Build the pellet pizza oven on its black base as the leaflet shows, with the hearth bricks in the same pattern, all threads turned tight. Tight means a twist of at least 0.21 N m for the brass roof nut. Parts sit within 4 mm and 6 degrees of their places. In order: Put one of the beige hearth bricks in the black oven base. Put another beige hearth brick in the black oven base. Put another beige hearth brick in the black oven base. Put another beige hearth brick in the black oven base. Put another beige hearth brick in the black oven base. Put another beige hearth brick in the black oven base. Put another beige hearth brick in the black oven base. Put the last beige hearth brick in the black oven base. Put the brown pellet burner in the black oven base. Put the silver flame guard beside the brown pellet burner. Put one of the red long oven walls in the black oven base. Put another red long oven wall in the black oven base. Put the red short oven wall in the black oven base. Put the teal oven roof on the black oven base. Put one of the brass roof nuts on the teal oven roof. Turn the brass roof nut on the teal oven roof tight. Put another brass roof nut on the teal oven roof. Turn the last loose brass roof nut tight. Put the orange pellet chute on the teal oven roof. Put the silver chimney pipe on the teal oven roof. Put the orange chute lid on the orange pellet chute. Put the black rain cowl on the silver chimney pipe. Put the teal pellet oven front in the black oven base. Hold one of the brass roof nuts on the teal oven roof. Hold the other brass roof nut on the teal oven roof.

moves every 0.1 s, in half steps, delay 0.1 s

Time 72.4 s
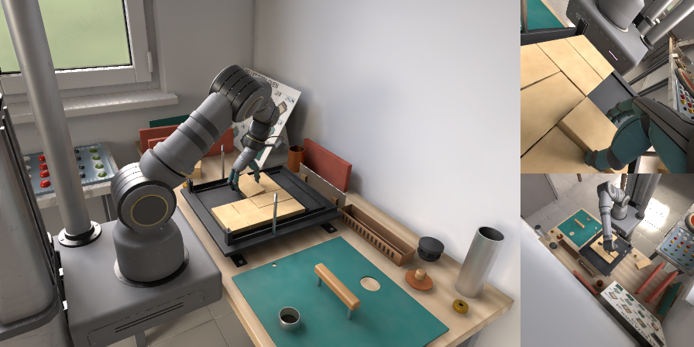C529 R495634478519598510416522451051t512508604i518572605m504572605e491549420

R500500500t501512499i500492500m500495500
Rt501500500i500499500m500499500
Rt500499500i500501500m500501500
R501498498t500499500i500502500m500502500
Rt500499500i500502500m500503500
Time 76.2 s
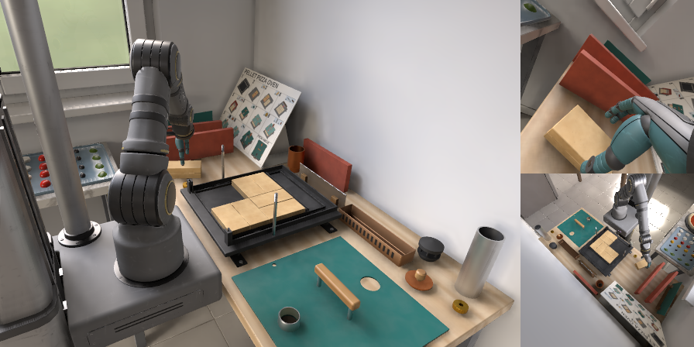C529 R439634519500600501489499599070t512498604i518581605m504581605e450539430

R502534501
R502530501
R502524501t500504500i500497500m500498500
R500516500t500506500i500495500m500495500
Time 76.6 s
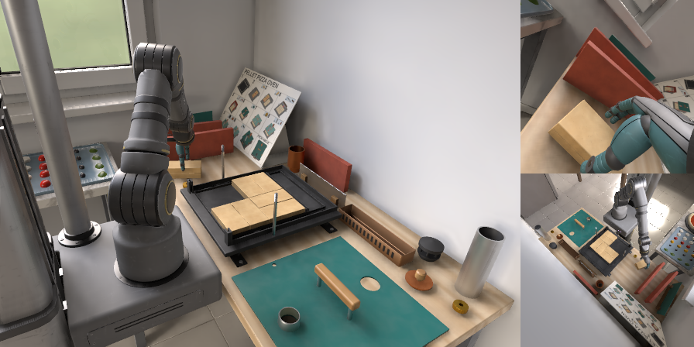C529 R439639519500600500489500599069t512498604i518580605m504580605e450541434

R501510498t500506500
Rt500506500i500495500m500495500
Rt500506500i500495500m500495500
Rt500506500i500495500m500495500
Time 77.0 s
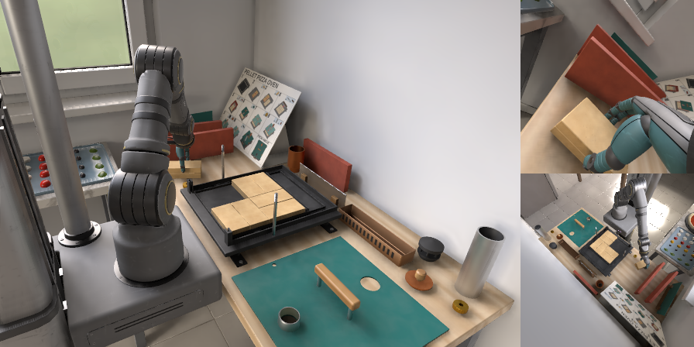C529 R439641519500600501489499599057t512505604i518574605m504575605e450542434

Rt500501500i500495500m500495500
Rt500505500i499497500m500499499
Rt501514499i499492500m500496499
Rt502524497i499487499m500494499
Rt502525496i500485498m500492499
Rt502525496i500483498m500491499
Rt501525496
hold
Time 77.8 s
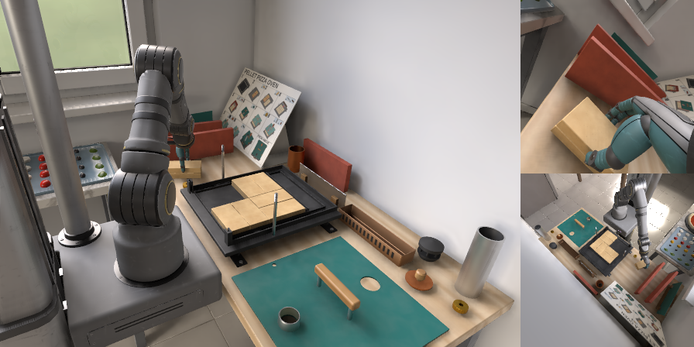C529 R439641519500600500489500599051t513508604i518572605m504572605e450542434

Rm500491499
R503496499
R503478499
R503454499
